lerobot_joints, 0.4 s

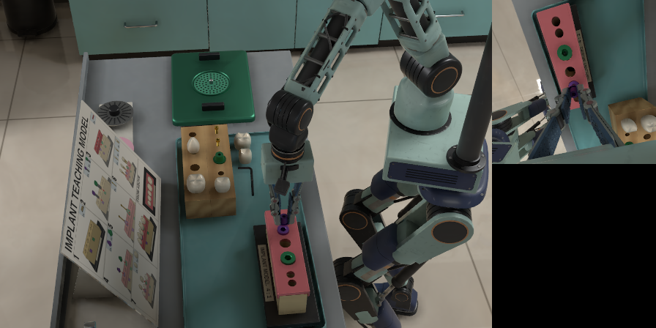R joints -38 25 25 98 -12 60 -41, 295 415 145, 0 1 -100, 95 31 0, 15. Torso joints 332. Camera 155 1427 1318, 15 -69 -71, -98 -21 0
{"j1.pos": -38.2, "j2.pos": 24.9, "j3.pos": 24.7, "j4.pos": 97.6, "j5.pos": -11.7, "j6.pos": 59.8, "j7.pos": -41.4, "grip.pos": 11, "t1.pos": 332.1}

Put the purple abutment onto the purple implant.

{"j1.pos": -38.4, "j2.pos": 25.6, "j3.pos": 24.5, "j4.pos": 98.4, "j5.pos": -12.1, "j6.pos": 58.3, "j7.pos": -41.0, "grip.pos": 0, "t1.pos": 332.1}
